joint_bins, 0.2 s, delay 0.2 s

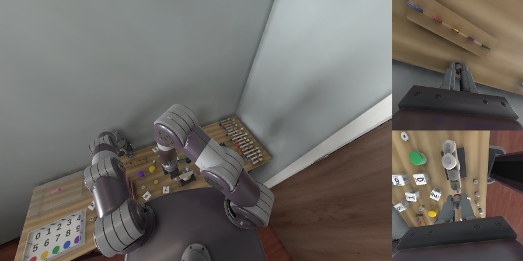R joints -49 48 -2 122 0 11 -58, 288 72 165, 0 0 -100, -95 -30 0, 19. L joints 25 82 13 43 0 41 0, 531 408 22, 0 0 -100, -42 91 0, 16. Torso joints 813. Base. Camera 17 -9 902, 60 -9 -79, -15 -99 0

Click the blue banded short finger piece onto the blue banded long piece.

128 135 131 124 128 123 130 0 128 128 128 128 128 128 128 0 128 128 128 128
